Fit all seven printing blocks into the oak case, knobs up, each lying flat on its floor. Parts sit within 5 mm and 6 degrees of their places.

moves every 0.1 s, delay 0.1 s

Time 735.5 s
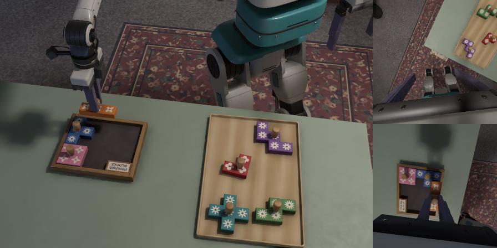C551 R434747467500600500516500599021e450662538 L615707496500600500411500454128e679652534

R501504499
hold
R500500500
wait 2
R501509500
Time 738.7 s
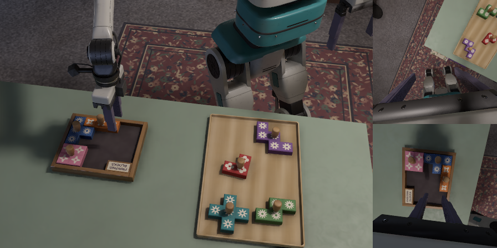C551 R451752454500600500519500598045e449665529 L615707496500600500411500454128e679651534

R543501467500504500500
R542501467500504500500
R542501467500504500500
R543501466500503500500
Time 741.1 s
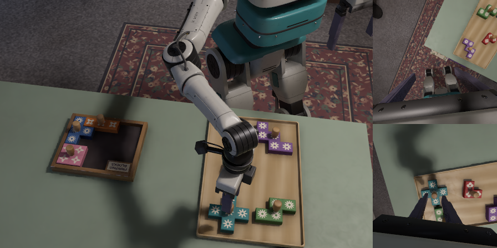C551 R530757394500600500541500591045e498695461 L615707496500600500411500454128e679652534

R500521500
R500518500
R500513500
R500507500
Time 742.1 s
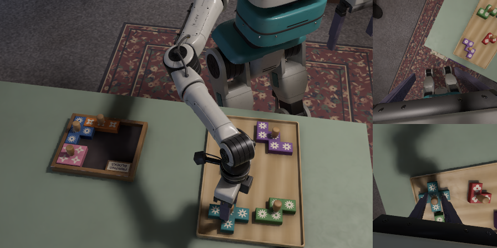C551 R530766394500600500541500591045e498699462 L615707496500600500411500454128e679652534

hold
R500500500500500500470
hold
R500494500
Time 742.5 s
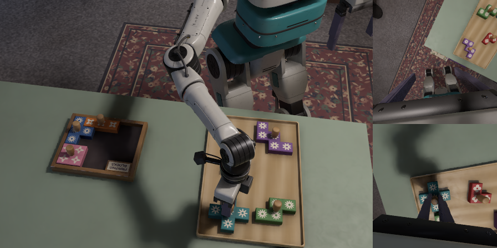C551 R530766394500600500541500591021e498699462 L615707496500600500411500454128e679652534

R500483500
R498470501
R495459503
R484461509
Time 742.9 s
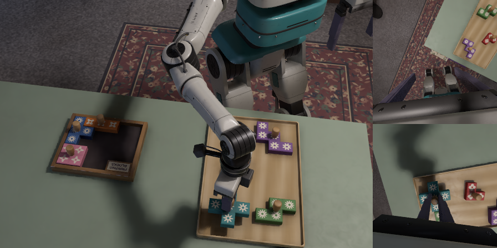C551 R529757394500600500541500591021e497696462 L615707496500600500411500454128e679652534

R469472518
R459485524
R455493527
R454497528
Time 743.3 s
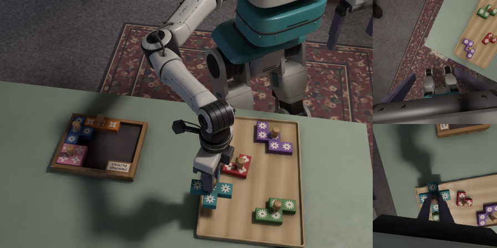C551 R515746402500600499541501591021e484692467 L615707496500600500411500454128e679652534

R454498527
R453498527
R453498527
R454498527500501500500
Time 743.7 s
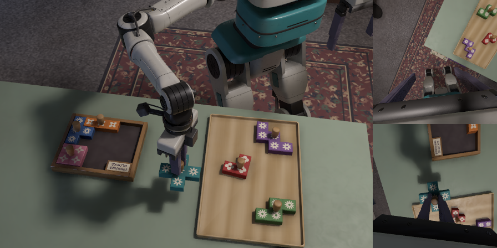C551 R494745414500600500541500591021e467688481 L615707496500600500411500454128e679652534

R454498527
R454498527
R454497527
R454497527
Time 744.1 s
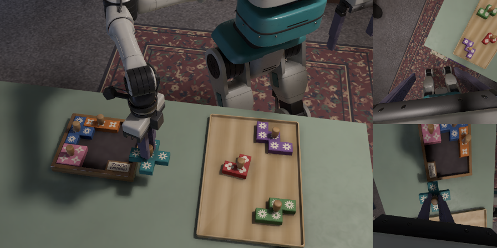C551 R473745425500600499542501591021e456680497 L615707496500600500411500454128e679652534

R454498527e490485530
R454498527e492488529
R454497527e494489526
R454498527e496489524
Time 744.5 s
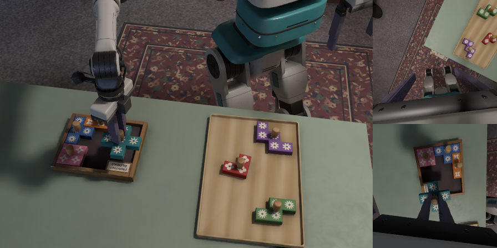C551 R453744437500600499542500591021e451673511 L615707496500600500411500454128e679652534

R456499526e497492521
R463502522500501501500e498495517
R473506516e498500510
R484509509e499501504
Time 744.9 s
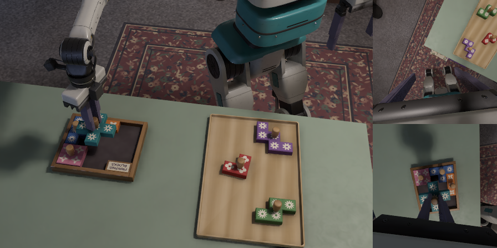C551 R435744448500600499542501591021e449669521 L615707496500600500411500454128e679652534

R494509503
R499508501
R501506500
R501504500
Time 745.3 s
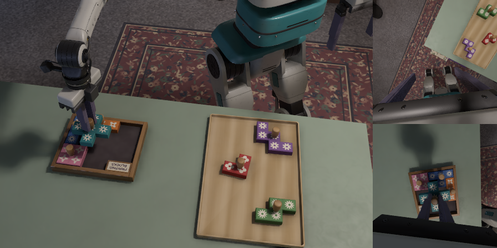C551 R432748449499600500542501591021e449670522 L615707496500600500411500454128e679652534

hold
hold
hold
R500509500500499499500
R500519501
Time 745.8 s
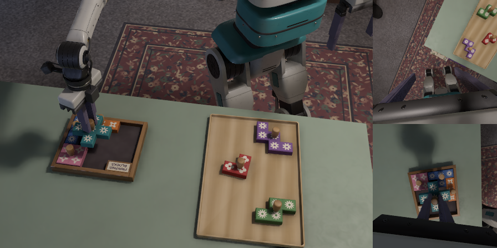C551 R432749449499600500542501591021e449670522 L615707496500600500411500454128e679652534

R500524501
R500523500
R500518500
R500514500
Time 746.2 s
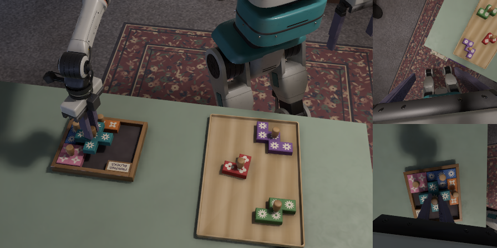C551 R432758449500600500542500591021e449671520 L615707496500600500411500454128e679652534

R500512500
R500510500
R500506500
hold
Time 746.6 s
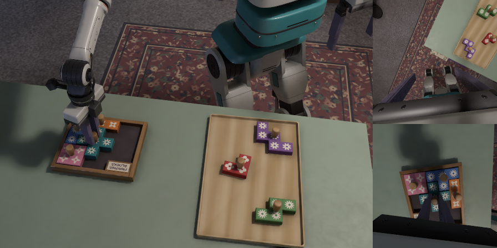C551 R432764449500600500542500591021e449672518 L615707496500600500411500454128e679652534

hold
R500500500501500500523
hold
hold
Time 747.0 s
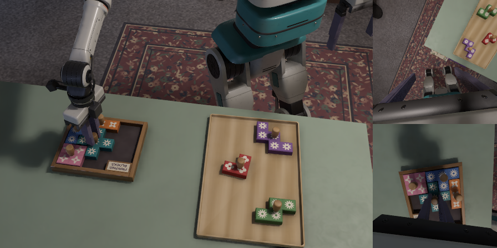C551 R432764449500600500542499591021e449672518 L615707496500600500411500454128e679652534

hold
hold
hold
R500498500
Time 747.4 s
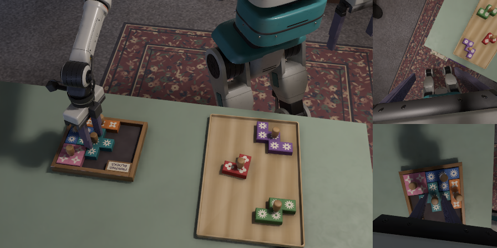C551 R432765449500600500542499591044e449672518 L615707496500600500411500454128e679652534

R500489500
R502479499
R512473495
R525473489500499500500e500499501
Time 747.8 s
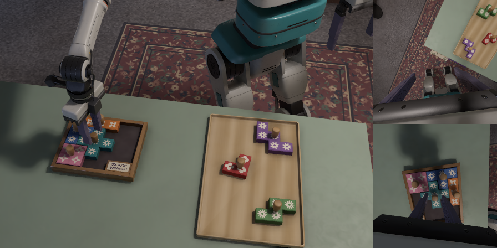C551 R433758449500600500542500591044e449671519 L615707496500600500411500454128e679652534

R537483484500497500500e501502494
R546495480500494500500e502504487
R549500480501493500500e503507481
R549501479500493500500e504509478
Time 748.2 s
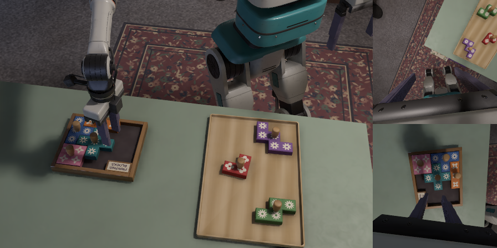C551 R451752441500600500536500593044e450672517 L615707496500600500411500454128e679652534

R549501479500493499500e505511477
R549501479500492499500e507513473
R549501479500492500500
R549501479500493500500
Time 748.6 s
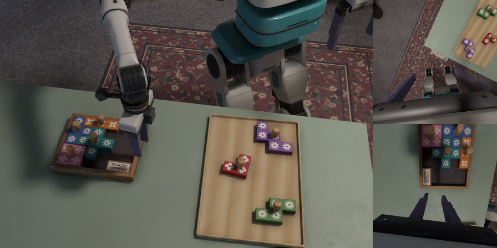C551 R472752433500600501525499597044e452676506 L615707496500600500411500454128e679652534

R548501479500493500500
R548501479500493500500
R549501480500493499500
R549500479500492499500
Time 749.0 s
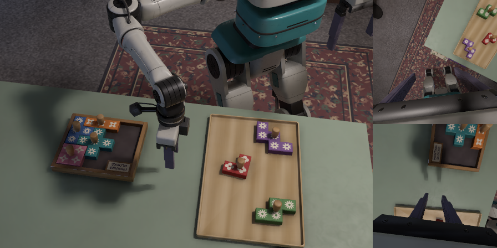C551 R494753424500600501514499599044e459684492 L615707496500600500411500454128e679652534

R549500479499492500500
R549501479499493500500
R548501479500493500500e533509469
R548501479500492500500
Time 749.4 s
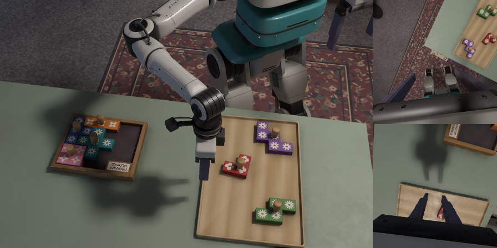C551 R516753415500600501503499600044e471691478 L615707496500600500411500454128e679652534

R549500479499492500500
R548501480499493500500
R548501480500493500500
R548501479500493500500
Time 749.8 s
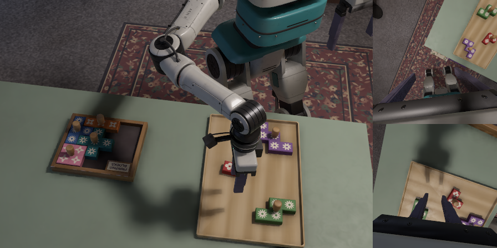C551 R538753406500600501491499600044e489694465 L615707496500600500411500454128e679651534

R547500479499494500500
R543500481499495500500
R534500485499497500500
R524501490
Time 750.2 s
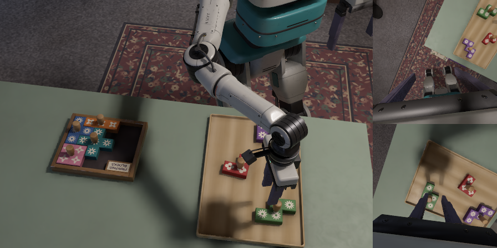C551 R558753398499600502483498598044e511693457 L615707496500600500411500454128e679651534

R511503494
R503505498
hold
hold
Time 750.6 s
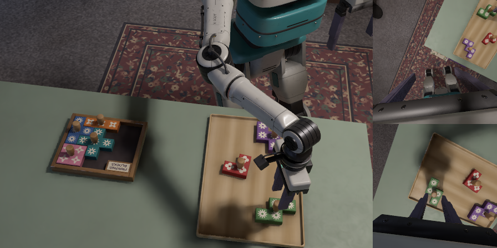C551 R562755396499600501482499598044e519693456 L615707496500600500411500454128e679651534

hold
R498507498499500499500
R497515497
R497520498
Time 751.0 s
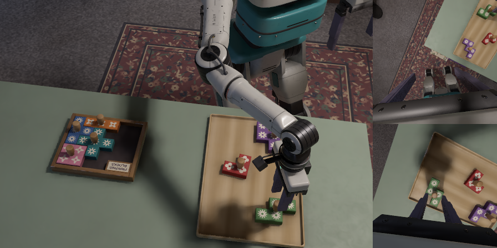C551 R562757396500600500482500598044e518693456 L615707496500600500411500454128e679651534

R499521499499499500500
R500518500
R500512500
R500507501
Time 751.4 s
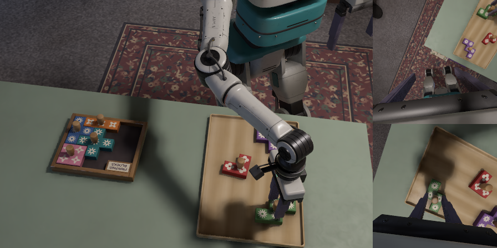C551 R561765395500600499482501598044e517697457 L615707496500600500411500454128e679652534

R500502500
hold
hold
R500500500500500500460
R500500500500500500460
